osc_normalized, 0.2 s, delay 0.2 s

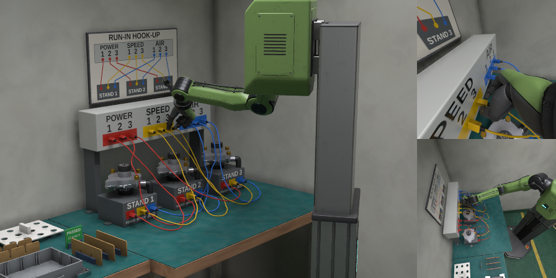R 518 -568 266, 60 -16 -78, -43 -89 -15, 9, tips 15 30 123, 15 65 125, 7 44 64, -11 42 56. Base. Camera -196 1707 733, 24 -95 -21, -97 -24 -1

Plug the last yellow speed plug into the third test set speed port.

[-0.008, 0.002, 0.005, 0.000, 0.000, 0.000, 0.62, 0.000, 0.000, 0.000, 0.000, 0.000, 0.000, 0.005, 0.000, 0.013, 0.006, -0.012, 0.015, 0.000, 0.000, 0.000]
